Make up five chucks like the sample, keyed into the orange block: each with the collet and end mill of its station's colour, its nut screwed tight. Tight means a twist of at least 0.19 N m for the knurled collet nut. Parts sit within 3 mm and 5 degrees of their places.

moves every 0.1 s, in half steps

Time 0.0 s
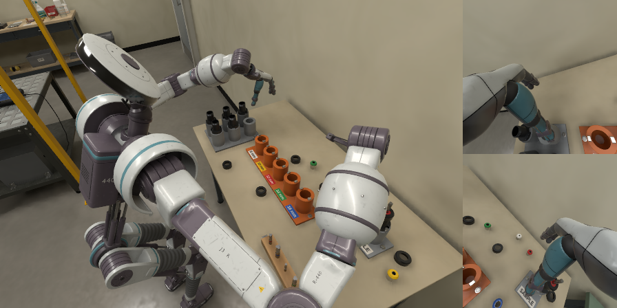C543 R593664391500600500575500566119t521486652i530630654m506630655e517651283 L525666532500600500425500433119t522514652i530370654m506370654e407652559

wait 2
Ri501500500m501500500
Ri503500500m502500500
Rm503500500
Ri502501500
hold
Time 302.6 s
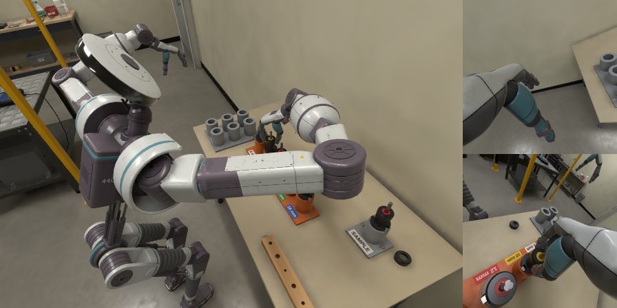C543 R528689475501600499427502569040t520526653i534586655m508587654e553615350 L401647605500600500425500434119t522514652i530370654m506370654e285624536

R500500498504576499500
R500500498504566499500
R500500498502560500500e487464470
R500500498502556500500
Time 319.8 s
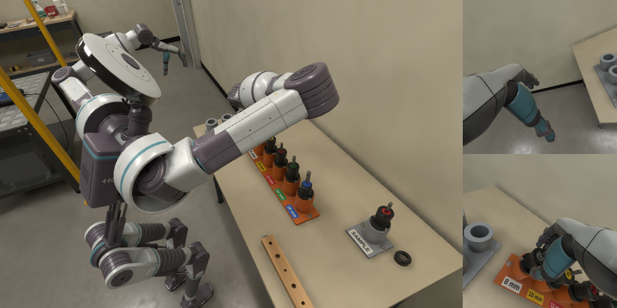C543 R519688497501600499588500548056t522520653i534596655m509596654e544586392 L401647605500600500425500434119t522514652i530370654m506370654e285623536

R500498500504398501500e524520388
R502498500504406501500
R502498500502418502500e507506434
R502502498500432502500
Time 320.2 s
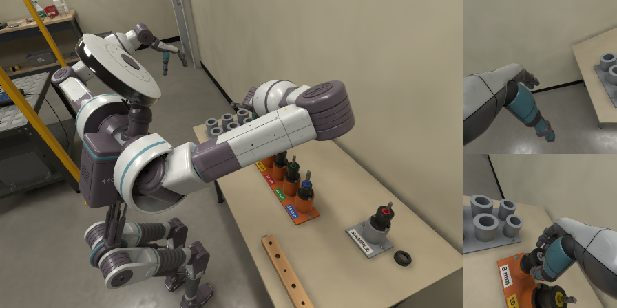C543 R519688497502600499538500593055t522520653i534596655m509596654e547588374 L401647605500600500425500434119t522514652i530370654m506370654e285623536

R502500502503442504500
R500500500501448504500e497490482
R502498502500450502500e502502488
R502498502500450502500e515540483
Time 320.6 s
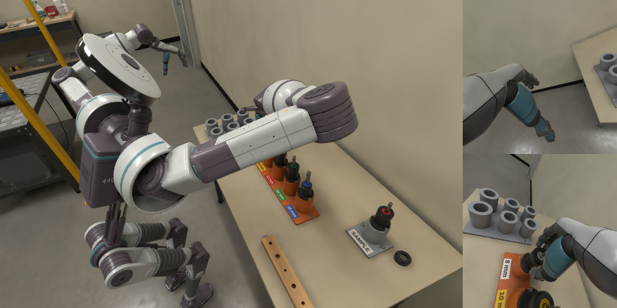C543 R519688497502600500499500600055t522520653i534596655m509596654e547587371 L401647605500600500425500434119t522514652i530370654m506370654e285623536

R502500502502452502500e527578477
R502502500501452504500e531600477
R504502499500452502500e528606483
R502500500500446502500
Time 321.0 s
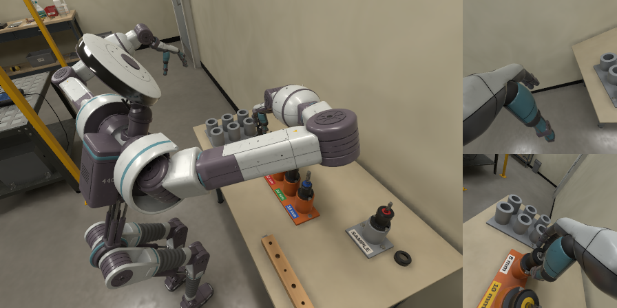C543 R519688497501600501464500593055t522520653i534596655m509596654e553605366 L401647605500600500425500434119t522514652i530370654m506370654e285623536

R500500500498438502500
R500500502498432502500
R500502502498424502500e506552550
R500502502498412500500
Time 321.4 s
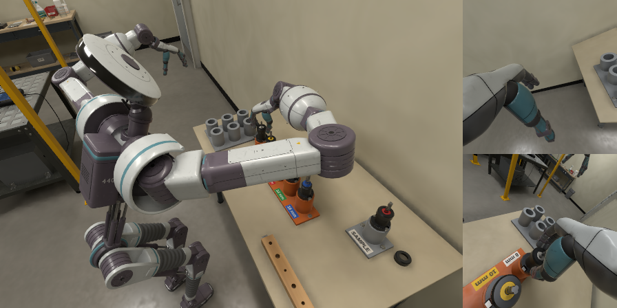C543 R519688497501600501424500565055t522520653i534596655m509596654e555619372 L401647605500600500425500433119t522514652i530370654m506370654e285624536

R500500502498402500500e496534594
R498500502498394500500
R496500503496390501500e481514617
R496504501496388499500e475502618
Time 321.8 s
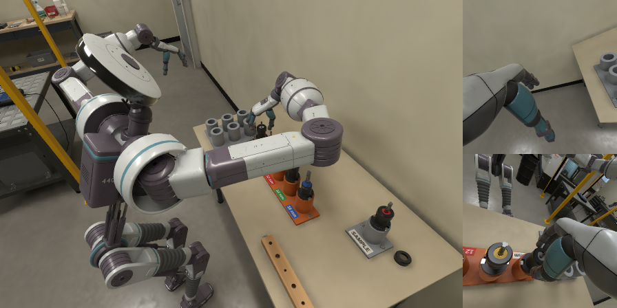C543 R519688497500600502400500496055t522520653i534596655m509596654e553625392 L401647605500600500425500433119t522514652i530370654m506370654e285623536

R499498504497388496500e469478615
R498500502495390497500e466474601
R498498502495390495500e463460593
R498500502497388494500e459426582
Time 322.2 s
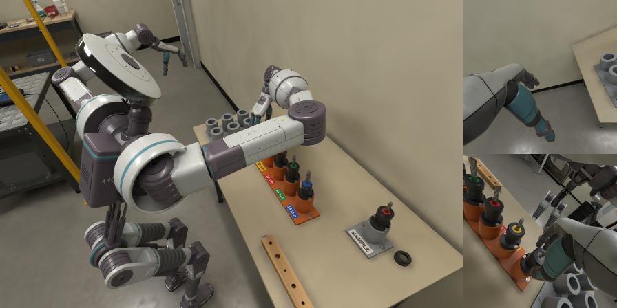C543 R519689497499600502433501426055t522520653i534596655m509596654e547621412 L401647605500600500425500434119t522514652i530370654m506370654e285623536

R498496502497398496500e462424563
R498498500497426496500e472444539
R500498498497456496500e482462523
hold
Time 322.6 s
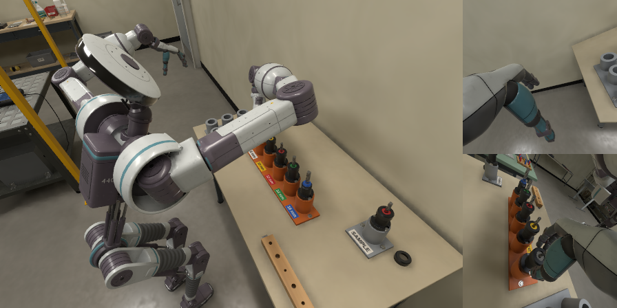C543 R519688497499600501480501402055t522520653i534596655m509596654e542609421 L401647605500600500425500434119t522514652i530370654m506370654e285623536

hold
R502504500500500498500
R500500502
hold
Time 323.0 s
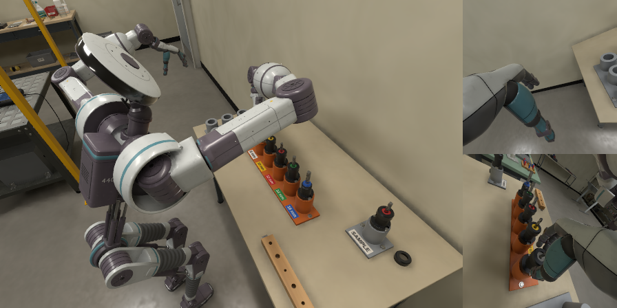C543 R519688497500600501485501401055t522520653i534596655m509596654e541608421 L401647605500600500425500434119t522514652i530370654m506370654e285623536

hold
R500500500500502500500t500501500i500499500m500499500
R500500500500504500500t500505500i500495500m500496500
R500500500500504500500m500495500
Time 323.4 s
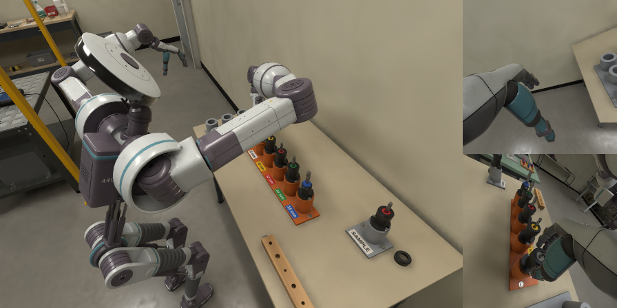C543 R519688497501600501484501401053t522522653i534594655m509595654e541608421 L401647605500600500425500434119t522514652i530370654m506370654e284623536

R500500500500504500500t500505500i500495500m500495500
R498500502500506500500t500499500i500495500m500495500
R498500502500506500500i500495500m500495500
R500500500500508500500t499500500i500499500m499500500
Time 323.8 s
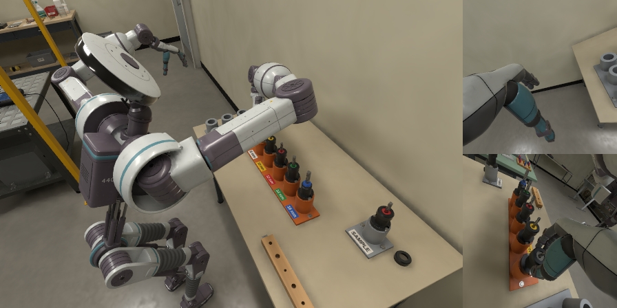C543 R519688498501600500480501402046t522523653i534589655m509589655e541608421 L401647605500600500425500434119t522514652i530370654m506370654e284623536

R500500502500514500500t500512498i499495499m499495498
R498500502500526500500t502524495i498490498m499490497e503504495
R498500502500542502500t503532491i498485496m500486495
R498500500500570502500t503529492i498484496e515506469
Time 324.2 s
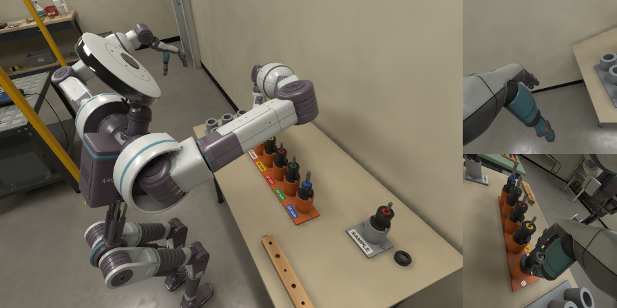C543 R519688498501600500462501408040t522527653i534588655m508588654e542610420 L401647605500600500425500434119t522514652i530370654m506370654e285623536

R500500500502598502500t502530492i498482496m500485496
R500498500502612500500e530506428
R500498500502614502500e532500413
R500500500502612502500m499486495e531496397
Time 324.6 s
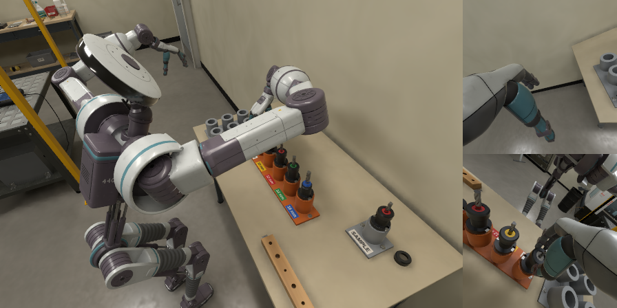C543 R519688498502600500409502459040t521527653i535587655m509587654e548610407 L401647605500600500425500434119t522514652i530370654m506370654e285623536

R500500500503614504500e528488390
R500498500502614502500
R500498500504612501500e512464390
R498498498504606501500
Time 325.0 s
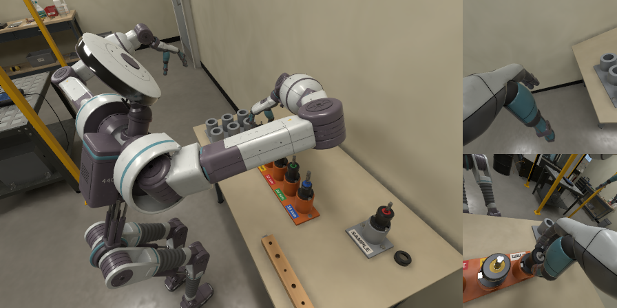C543 R519688498501600499408501539039t521527653i535587655m508586654e552605385 L401647605500600500425500434119t522514652i530370654m506370654e284623536

R498498500504600501500e491434420
R498498500504586499500t504532492i497484496
R496498501504572499500e468400477
R496498503504564499500
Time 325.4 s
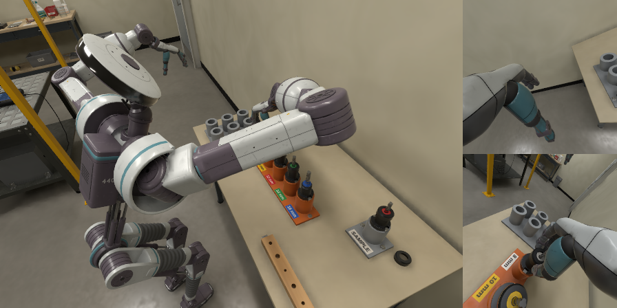C543 R519688498500600499450500587040t520526653i534586655m508586654e548589375 L401647605500600500425500434119t522514652i530370654m506370654e285623536

R496500503502558498500
R498498500502546498500
R498498500502534498500e445414538
R498498500502526498500t507533491i498485496e471458519
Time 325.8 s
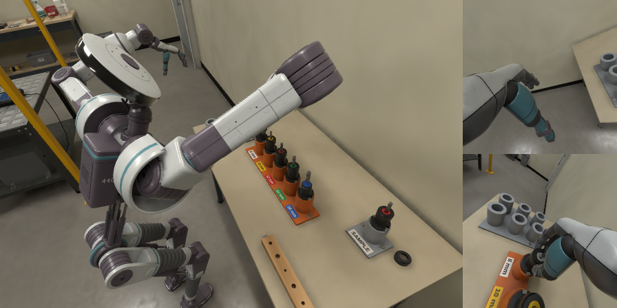C543 R519688498500600500483500599040t519526653i534586655m508586654e536567382 L401647606500600500425500433119t522514652i530370654m506370654e285623536

R498500500500524498500e485478509
R500500500500524498500e487484508
R498498500500524498500e489486506
R496498501502524498500
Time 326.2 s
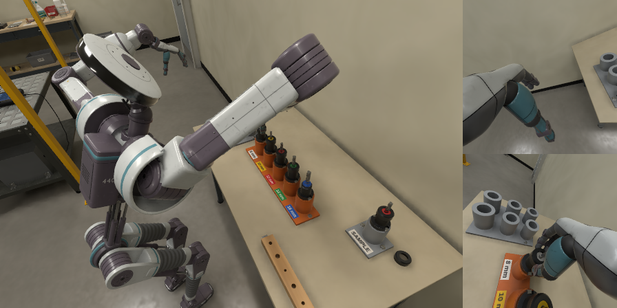C543 R519688498499600500501500600039t519526653i534586655m508586654e534564383 L401647605500600500425500434119t522514652i530370654m506370654e285623536

R498498500502524498500e521528480
R500498500502526498500e534548474
R498500500500540498500e548576472
R498498502500562498500e553594479
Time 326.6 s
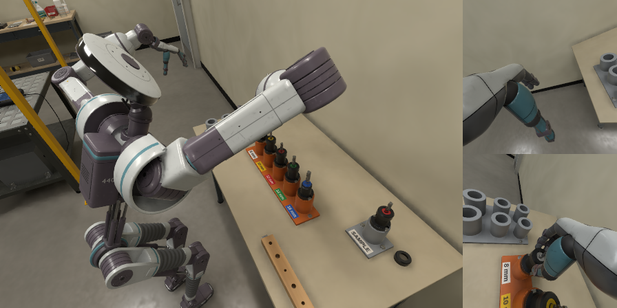C543 R519688498500600500523500597039t519526653i534586655m508587654e540573379 L401647605500600500425500434119t522514652i530370654m506370654e285623536

R498498500502576498500
R498498502502590498500
R496498503500600498500e485494590
R496498503500608498500e470482613
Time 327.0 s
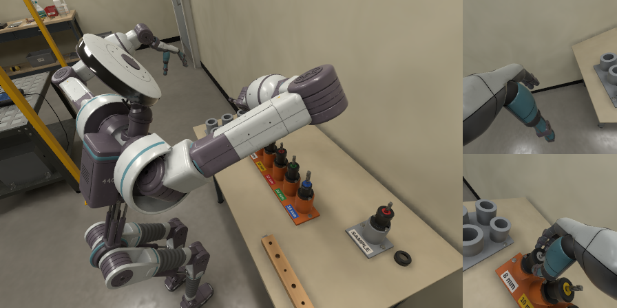C543 R519688497498600501577501564039t520527653i534586655m508587654e543581386 L401647605500600500425500433119t522514652i530370654m506370654e285623536

R497498505497612496500e470498623
R496498503497614496500t507532491i497484495m501487496e481530615
R498498502496614499500
R498498502496614499500e470522600
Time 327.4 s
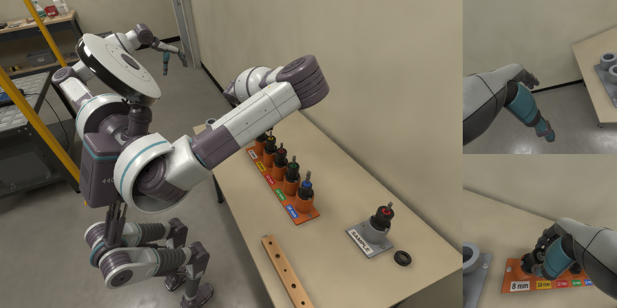C543 R519688497499600502599501488040t521527653i534587655m509587654e540585408 L401647605500600500425500434119t522514652i530370654m506370654e285623536

R497498505496610499500e461502592
R497498505496576499500
R497496505496532499500
hold
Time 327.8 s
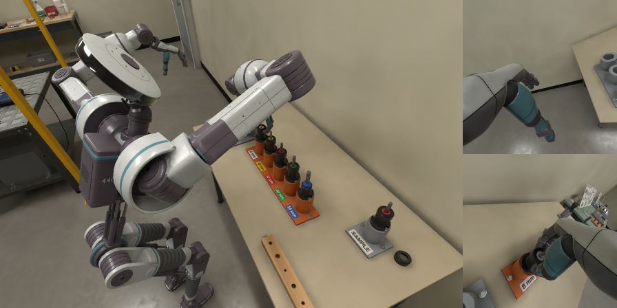C543 R519688498500600501578500437040t521528653i534588655m509588654e535586420 L401647606500600500425500434119t522514652i530370654m506370654e285623536

hold
Rt505529493
Rt502514497i499492498m500493498
R500498502500496500500t499500500i500499500m500499500
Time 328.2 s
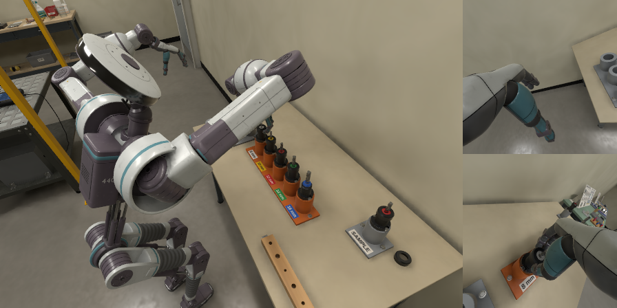C543 R519688498500600501578500437040t522528653i534588655m509588654e534586420 L401647605500600500425500434119t522514652i530370654m506370654e285623536

R500498502500494500500t500499500i500501500m500501500
R500498502500492500500
R500498502500490500500t500500499m500501500
R500498502500484500500t500499500i500501500m500501500
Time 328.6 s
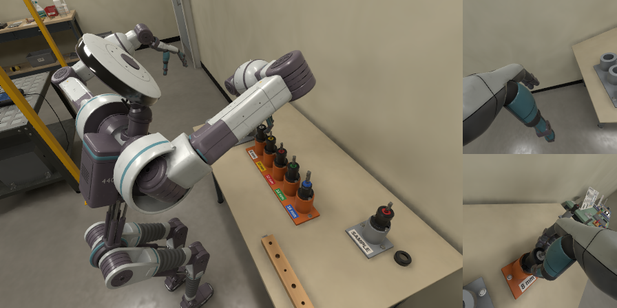C543 R519688498500600501581500441044t521526653i534590655m508590655e535586420 L401647605500600500425500434119t522514652i530370654m506370654e285623536

R500498502500472498500t500494500i499505500m500505500
R500498500500456498500t500493500i499507499m501507499e504486477
R500500500500428500500t500496500i500505500m501506499
R500500500500402500500i500501500m501502500e524482425
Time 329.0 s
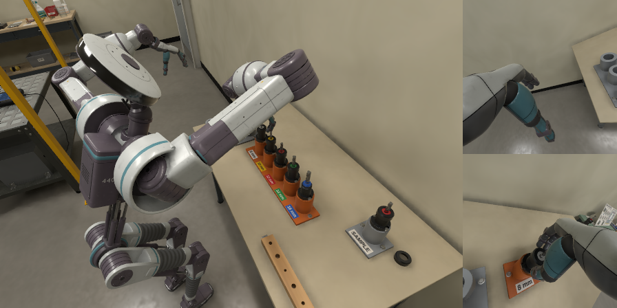C543 R519688498500600500596500471057t521520653i534597654m509597654e536584414 L401647606500600500425500434119t522514652i530370654m506370654e285623536

R501500496502390500500m500499500e530486404
R501498496502388500500
R502498498502390500500m500499500e537508380
R502500498502390500500
